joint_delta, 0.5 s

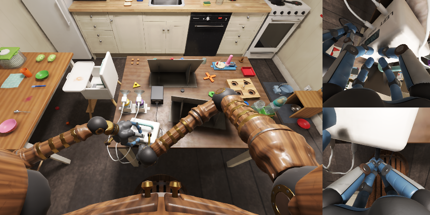R joints 11 61 -130 119 28 -80 -95, 326 84 38, 26 9 -96, -69 -68 -25, 1, tips 0 -7 182, 7 2 182, 0 14 182, -8 3 183. L joints 88 60 -130 132 -128 54 127, 414 139 135, 16 -52 -84, 32 83 -46, 23, tips 0 20 177, 22 0 178, 0 -22 179, -22 0 179. Torso joints 587. Base. Head 0 57. Camera 100 3 938, 54 0 -84, 0 -100 0

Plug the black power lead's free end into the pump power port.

R504506502494502504495499t500532479i456498467m500457467r546497467 L496496496487506496495525t500525510i500500500m500500500r499500500 T499 B500500500 E499500
